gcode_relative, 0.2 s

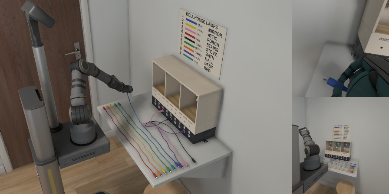R 488 354 95, 14 53 -83, 95 -31 -4, 0, tips 15 29 89, 15 48 91, 5 36 54. Base. Camera -234 -1272 1189, 40 74 -54, 88 -47 0

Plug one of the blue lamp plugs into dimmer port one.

G91 G1 X5.4 Y-10.8 Z14.6 A0.2 B0.4 C-8.1 S0.0
M100 (thumb) 0.3 3.1 -2.0
M100 (index) 0.5 -2.2 -2.1
M100 (middle) 0.0 1.0 -0.6
